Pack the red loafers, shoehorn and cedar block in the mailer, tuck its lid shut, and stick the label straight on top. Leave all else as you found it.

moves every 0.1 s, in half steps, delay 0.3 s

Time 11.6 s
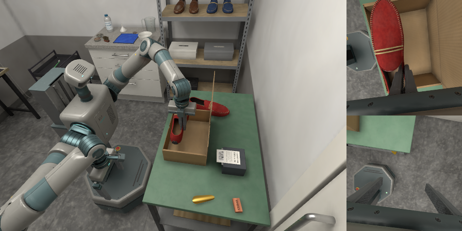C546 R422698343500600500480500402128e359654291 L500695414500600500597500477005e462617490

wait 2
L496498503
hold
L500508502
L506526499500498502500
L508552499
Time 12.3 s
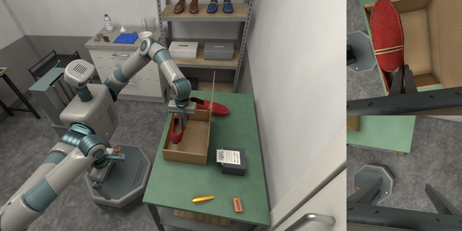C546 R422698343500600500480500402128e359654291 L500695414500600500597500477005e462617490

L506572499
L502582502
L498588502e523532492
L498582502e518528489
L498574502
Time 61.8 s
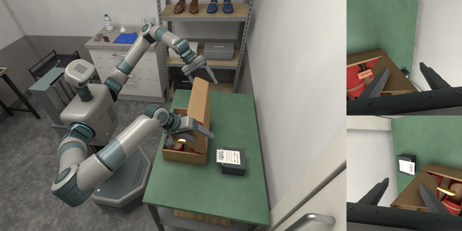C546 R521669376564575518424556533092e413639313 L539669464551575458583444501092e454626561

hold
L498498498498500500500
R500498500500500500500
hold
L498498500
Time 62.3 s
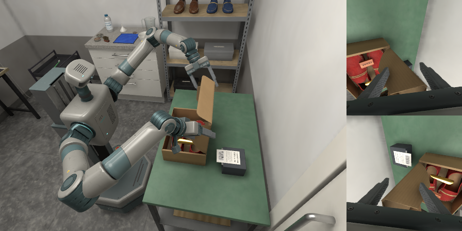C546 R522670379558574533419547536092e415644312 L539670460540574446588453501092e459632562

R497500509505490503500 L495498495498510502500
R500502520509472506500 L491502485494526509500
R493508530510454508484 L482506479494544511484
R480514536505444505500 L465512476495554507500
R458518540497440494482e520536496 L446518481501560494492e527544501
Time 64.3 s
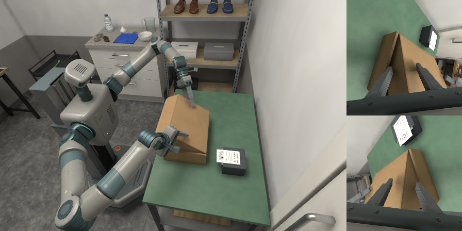C546 R498692390545574550447567448070e407663300 L514696457521574436526432431071e462654576

R419412525491506508460 L504514499
R427436558492508510469e506430531
R443466592490508510500e529424546 L504512499500500500500
R460494613490510510500e545424559
R471512623491510508500e559430569
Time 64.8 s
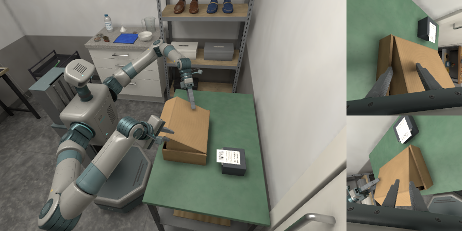C546 R484673386544577547444564447030e399654299 L516700456514574434506433426070e465658574

R482526623491510508500e567434575
R488534622491510508500e570436585 L504510499
R490538624492510510500e572438595
R490540624491510508500e572440605
R490540624492510510500e569442613
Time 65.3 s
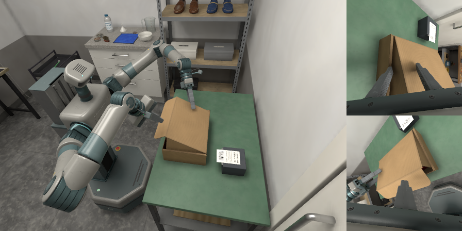C546 R474669408542583537436556447000e408638311 L516700456514574434506433426070e465658574

R491546618491508508500e568450616
R491556609492508510500e563462614
R493554585493506507500
R495536550
hold
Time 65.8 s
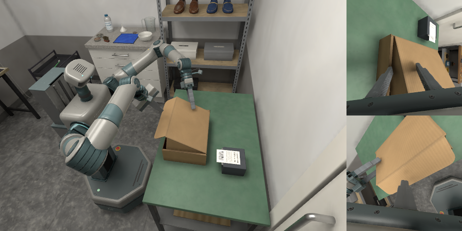C546 R472678434538588528429548449000e423624334 L516700456514574434506433426070e465658574

hold
hold
hold
hold
hold
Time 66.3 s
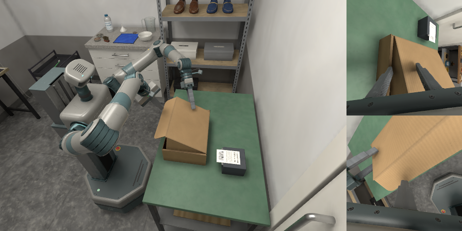C546 R471685445536590524426544449000e430621346 L516700456514574434506433426070e465658574

hold
R499500496
hold
hold
R500498498
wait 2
R504510499 L504510501
R512524498500498500500 L505510503
R522540496
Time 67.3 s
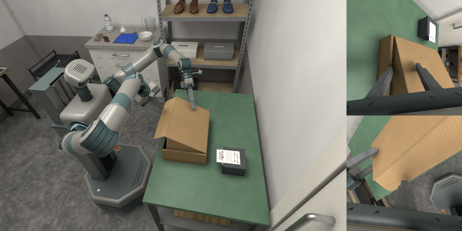C546 R471685445536590525426544449000e430622346 L516700456514574434506433426070e465658574

R531548494
R535548494
R537540493 L504510501501500496500
R535534494 L502510502503506491500
R531532494 L498508500505514485500
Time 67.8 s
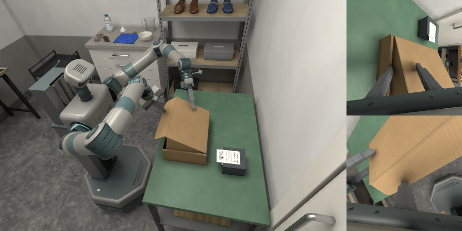C546 R475692444536590525426544448000e432625345 L516700456514574434506433426070e465659574

R522534496e514516499 L489510498506526477500
R512536498 L481508495508538466500
R502534500 L477510496509546460500
R498532500 L473510497511548457500
R494524501 L475512498509544462500e497508507
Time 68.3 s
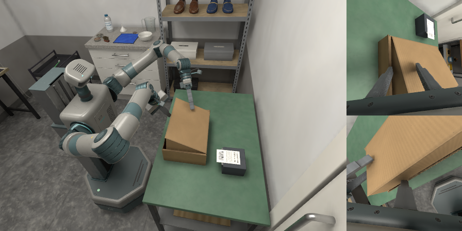C546 R481699443536590525426543448000e437630345 L515700456515574434492435425069e465659574

R492514501 L480514502509536470500e497508507
R492506501 L487510506507524481500
R492498501 L494504513
R483482495 L500506524
R471464487 L504512532
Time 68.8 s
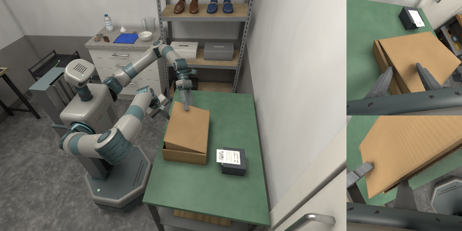C546 R480705444535590525426543448000e438632345 L511700456516573434453447429071e464660576

R465442474 L501526526
R465428462 L498538513
R472416446e444476451 L499546504
R481414440e442480450 L500548500
R487436453 L502540500
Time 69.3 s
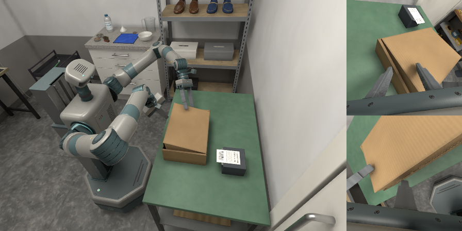C546 R476699441536590525426544448000e435630343 L511703461515574434449449431070e462663580

L500530500
hold
L500508500
hold
R498498498
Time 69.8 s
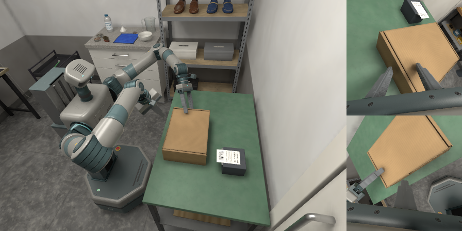C546 R473686432536590525426544448000e425626334 L511711461515574434449449431071e462667581

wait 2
L496460513
L492422526e483470509
L495384527500500500500e483458505
L498382513501500504500e494450489
L521412470500498512500
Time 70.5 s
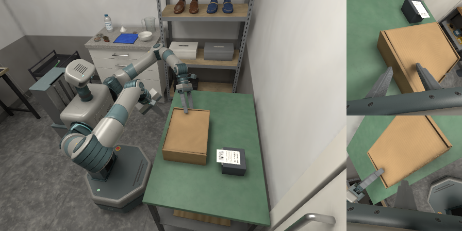C546 R473686432536590525426544448000e425626334 L511710462515574434449449431070e462668581

L544452427502494522460
L560488396503494526460
L566508382503492526460
L568516380502492524470e577492364
L566518382500490522500e569498364
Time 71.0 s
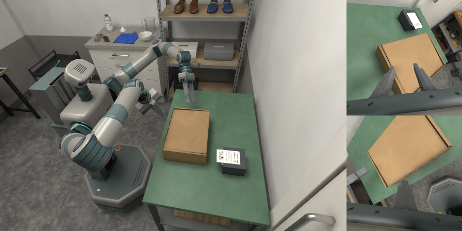C546 R473686432536590525426544448000e425626334 L515691459510575435455445430041e464658576

L568518382500490522500e563504354
L566522382500490524500e559516345
L562530381501490530500e553526334
L555538386502490532500e545536331
L536548418501492526500e530540375
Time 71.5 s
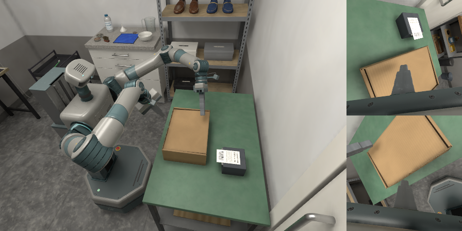C546 R473686432536590525426544448000e425626334 L529694436500577436468440427000e479656547

R503500495500502498536 L518556454
R536506473501514496500 L506558487499498504500
R574514446503528491500 L496552501
R604522422503538491500 L487538504
R614524412502542489500e507526481 L478520504
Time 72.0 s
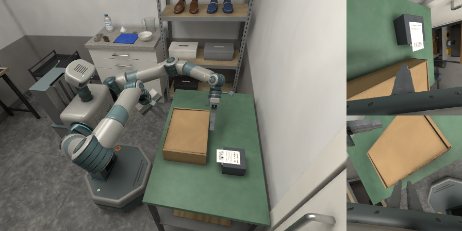C546 R474686432536590525426544449030e425626334 L539704415487577437485436425000e488662519

R614522410500544490500e508520488 L470506505
R612520411500544490500e511520492 L467498508
R612520411501544492500e518524497 L463498507
R612522411503542491500e522526500 L463498507
R614520410503542491500e525526506 L472498505
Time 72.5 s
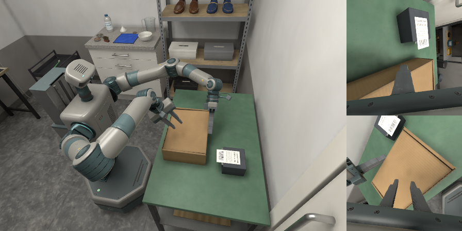C546 R495691415547587514418549471036e425630330 L536711416488576437485436425000e488666522

R614520410501542492500e530526511 L484494503
R614522410500542490500e535528516 L496468501
R611526415500540490500e538530518 L501440504
R599538427500532490500e540536519 L488430525
R583544444501524492500e540540517 L469444550
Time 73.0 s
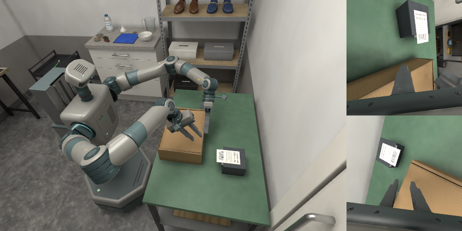C546 R519696396553585500415553498036e429635330 L531711417488577437485436425000e487665527

R555536466e529530513 L449462578
Re518518509 L436474597
L426480605
L422482608
L422482608e451498613
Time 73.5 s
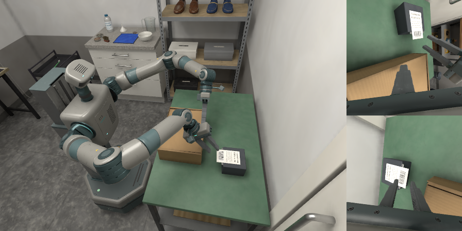C546 R537704384556582490419557514036e436642333 L528700423488577437485436425000e484659534

L424484607e446498607
L424484607e442502604
L427486601e442508596
R498498500 L446488573
hold
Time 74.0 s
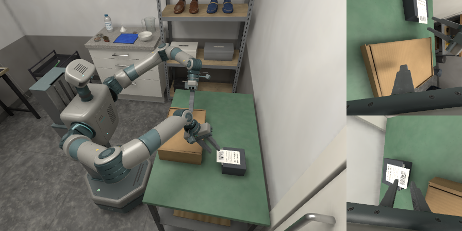C546 R538704383557582490419558514036e437642333 L513696446489576436485435425000e474658559

hold
hold
hold
hold
hold
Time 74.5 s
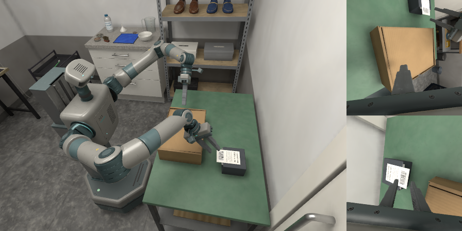C546 R538704384557582490419558514036e437642333 L503694460488576437485435425000e466659573

hold
R496496501 L498498498
hold
L496498499
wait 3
R511520496
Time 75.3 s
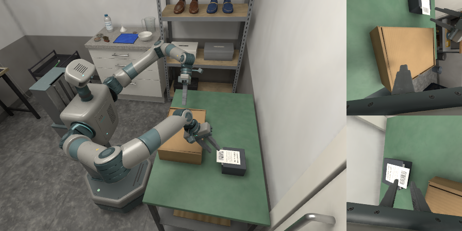C546 R538704384557582490419558514036e437642333 L503694459488576437485436425000e466659573

R523538494
R529550493
R530544495
R526534495
R522524496
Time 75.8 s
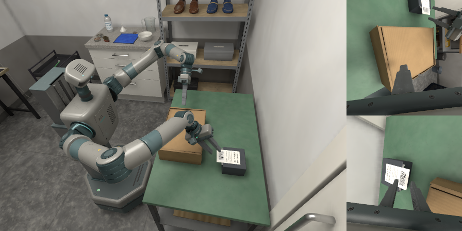C546 R540708383557582490419557514036e438644334 L503694459488576437485436425000e466659573

R518504497
R514486497
R512470498
R510468498
R508476497
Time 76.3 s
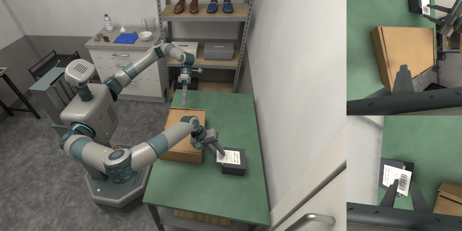C546 R546714382556582490419557514036e442649335 L503694459488576437485436425000e466658573

R504488497
hold
R500498498500500500464
hold
hold
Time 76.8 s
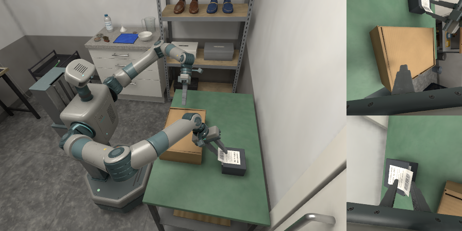C546 R547709382556582490419557514036e442647337 L503694460488576437485435425000e466659573

hold
hold
hold
hold
hold
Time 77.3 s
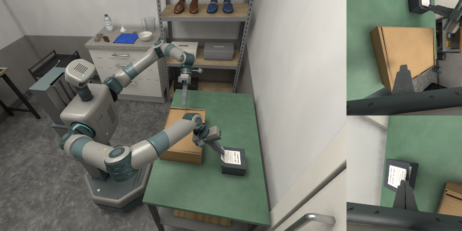C546 R548709382556582490419557514000e442648337 L503695459488576437485436425000e466659573

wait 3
R498500498
hold
hold
R498486498
R498470498
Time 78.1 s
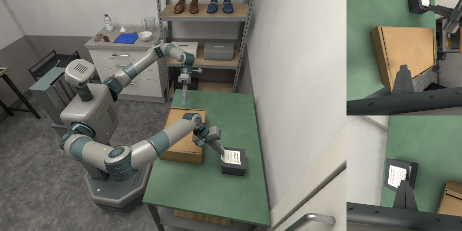C546 R548709382556582490419557514000e442647337 L503694459488576437485435425000e466659573

R504452497
R510450498
R520446496
R528446495
R539446491
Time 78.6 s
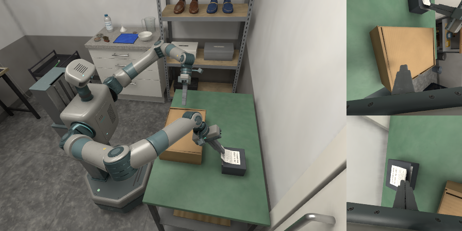C546 R548706382556582490419557514000e442646337 L503694459488576437485435425000e466658573

R543444490
R533426494e514482542
R512410500500496498500e499470531
R481408520504480491500
R454424537508464486500
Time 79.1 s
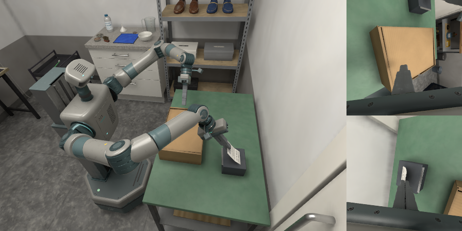C546 R554696381556582490419557514000e444644343 L503694459488576437485436425000e466658573

R434454551511448482500
R423476559513438479500
R418492566513434481500
R417498568513432481500
R415500568513432483500
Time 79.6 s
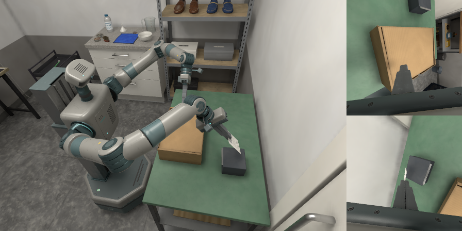C546 R551679386562579502421562503000e439639338 L503694460488576437485435425000e466659573

R412502567513430483500
R410504565513430483500e475572441
R408504563511430484500
R408504563511432484500
R406506566513432481500
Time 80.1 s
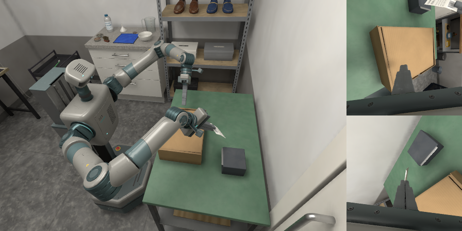C546 R534678399561568539436572473000e429650320 L503694459488576437485435425000e466659573

R406506564513432481500
R404508562515432481500
R405514558515434483500
R412520555516438485500e521584502
R438518538512456490500e515558503
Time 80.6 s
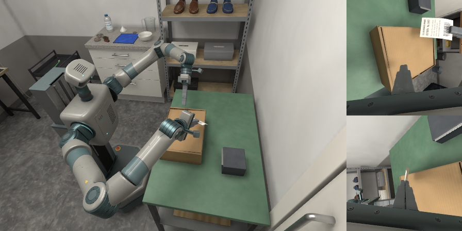C546 R516680413542557570465582455000e426665311 L503694459488576437485436425000e466659573

R465510521e511534504
hold
hold
hold
hold
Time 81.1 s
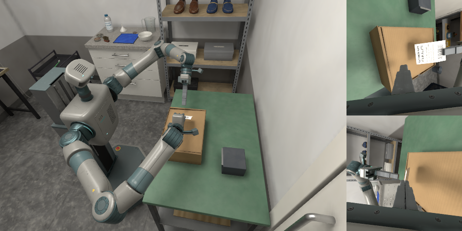C546 R501683422518547586491588454000e429679311 L503694459488576437485436425000e466658573

hold
hold
R498500502
hold
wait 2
R498498500
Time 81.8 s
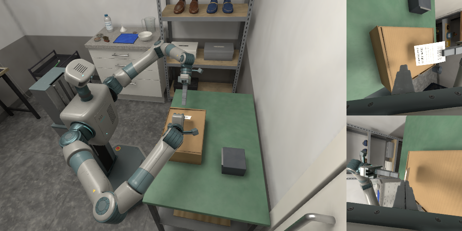C546 R500683423517547587491588454000e429680311 L503694459488576437485436425000e466658573

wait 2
R492524501497508494500
R488548502496516491500 L497498494
R486556501499516492500 L491500463
R489546498 L485502428
R493536493500504498500 L480506402
R496532487 L479508394e538480428
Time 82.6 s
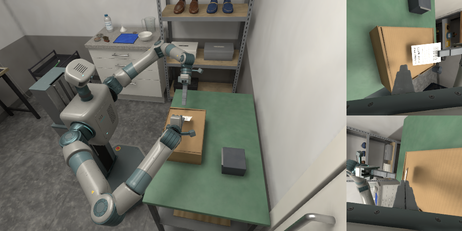C546 R499688423523547585491588453000e427680309 L503694459488576437485435425000e466658573

R495528483 L478510402e532480431
R495528483e488512492 L480514412
R495530485496500501500e493506495 L481520420
R496532487490500502500 L483524428
R496536491480500504500 L486532446
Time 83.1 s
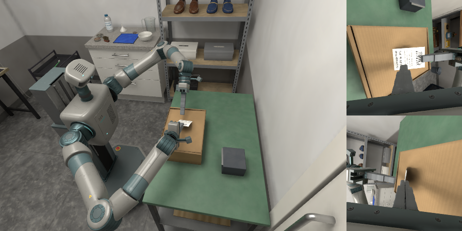C546 R498695421526547584491588454000e423685306 L500696441487577437485436425000e473655561

R497538494472500505500 L490540465
R498526498476500504500 L495538483
L497532494
L498524498
R498500500498500500514 L498518500
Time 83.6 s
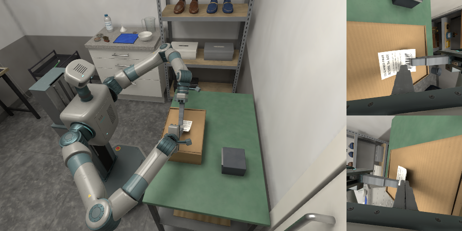C546 R498704418525557579489582444000e423683306 L496703427487577437485436425000e478654550

R498496502 L498510500
R499490504
hold
R498492500
R494488489
